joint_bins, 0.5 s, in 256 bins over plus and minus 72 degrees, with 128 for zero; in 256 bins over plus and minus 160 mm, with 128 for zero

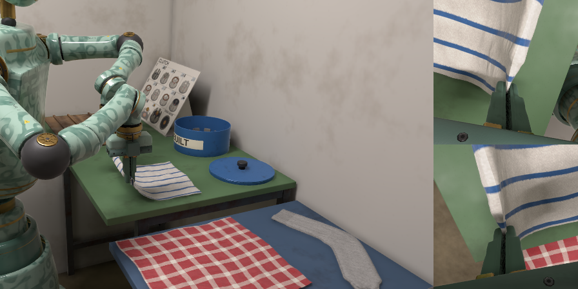R joints 69 44 -63 118 117 -128 1, 438 -190 68, 2 1 -100, 93 36 2, 3. L joints 107 11 -107 114 114 -87 59, 369 -1 68, 2 1 -100, -93 -36 -2, 3. Torso joints 274. Base. Camera 540 -1266 537, 11 94 -32, 99 -9 7

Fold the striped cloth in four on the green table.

148 114 126 103 145 117 128 0 136 138 135 115 147 118 107 12 129 128 128 128
